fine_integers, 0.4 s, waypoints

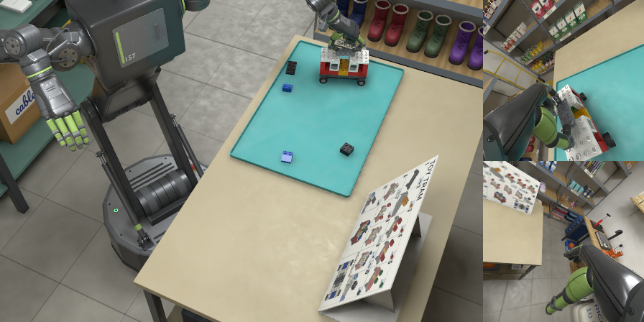R 367 -325 1263, 0 0 -100, 100 0 0, 96, tips 15 -12 123, 21 106 124, 4 106 125, -13 107 122, -28 104 102. L 297 634 936, 0 0 -100, -67 -74 0, 30, tips 16 -16 108, 16 -78 109, 6 -45 63, -10 -43 56, -22 -42 51. Base. Camera 1391 -532 2323, -52 34 -78, 58 81 -3
36705,-32496,126298,-22228,-22189,-9,9600,1498,-1206,12306,2111,10566,12424,396,10633,12532,-1253,10669,12162,-2814,10436,10223,29728,63368,93552,-29335,11239,28,2972,1572,-1642,10819,1570,-7753,10915,613,-4476,6282,-998,-4320,5579,-2174,-4163,5137,0,0,0

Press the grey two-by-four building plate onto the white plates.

36712,-32479,126298,-22225,-22187,-8,9600,1492,-1200,12307,2112,10562,12425,393,10631,12533,-1256,10666,12164,-2816,10434,10224,29801,63338,93359,-29187,11554,77,1457,1649,-2621,10617,1676,-6783,10654,613,-4478,6273,-1029,-4265,5590,-2120,-4118,5179,-3,-4,-5
